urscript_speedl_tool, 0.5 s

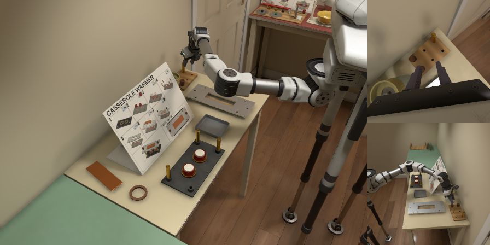R 12 870 1455, -24 89 38, 85 0 52, 36. Base. Camera 1011, -1 66 75, 100 1 0

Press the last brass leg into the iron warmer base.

speedl(in_tool([0.151, 0.059, 0.127, -0.10, -0.02, 0.18]), a=5)
rq_move(171)
set_base([0.000, 0.000, 0.000])
